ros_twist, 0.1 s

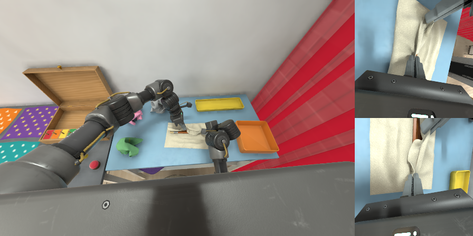R 425 -192 35, 39 32 -86, 87 17 46, 2. L 462 -79 42, -35 -37 -86, -94 9 34, 2. Base. Head -5 57. Camera 120 -6 689, 54 -5 -84, -9 -100 0

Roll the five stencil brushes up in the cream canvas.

right_twist: {linear: {x: 0.000, y: 0.000, z: 0.000}, angular: {x: 0.00, y: 0.00, z: 0.00}}
right_gripper: {position: 0.003}
left_twist: {linear: {x: -0.009, y: 0.000, z: -0.001}, angular: {x: 0.00, y: 0.00, z: 0.00}}
left_gripper: {position: 0.003}
cmd_vel: {linear: {x: 0.000, y: 0.000}, angular: {z: 0.00}}
head: {pan: 0.00, tilt: 0.00}
